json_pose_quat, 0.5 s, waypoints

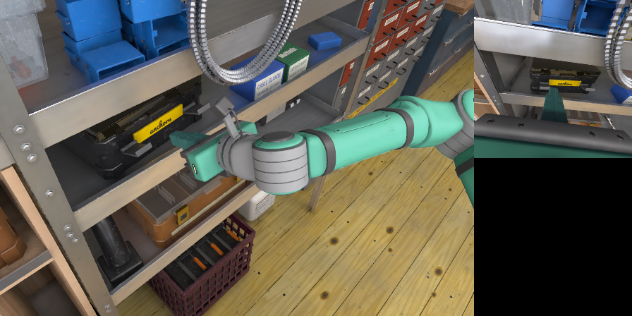R 768 63 180, 89 -3 -45, -3 -100 0, 0. Camera 342 374 660, 46 -53 -71, -71 -70 6
{"arm": {"position": [0.768, 0.063, 0.180], "rotation": [0.008, 0.853, -0.015, 0.522], "gripper": 0.000}}

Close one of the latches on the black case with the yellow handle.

{"arm": {"position": [0.805, 0.074, 0.098], "rotation": [-0.004, 0.830, 0.009, 0.557]}}
